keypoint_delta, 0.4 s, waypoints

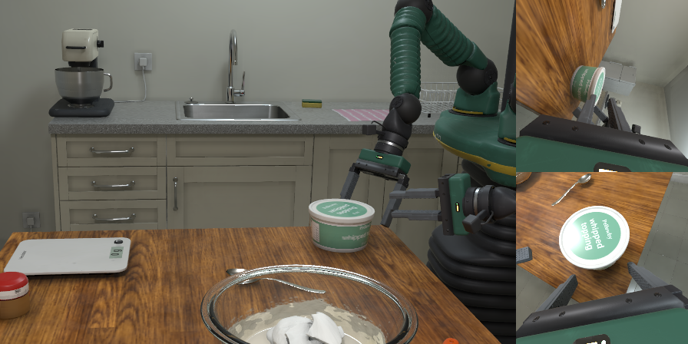R 248 453 1368, -36 86 -36, -71 0 70, 110. L 293 388 1240, -80 20 56, -17 -98 12, 28. Base. Camera 1401, 1 26 97, 100 -3 0

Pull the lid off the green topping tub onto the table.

R492524494500500500500500500 L490535508500502500500502500 B500500500
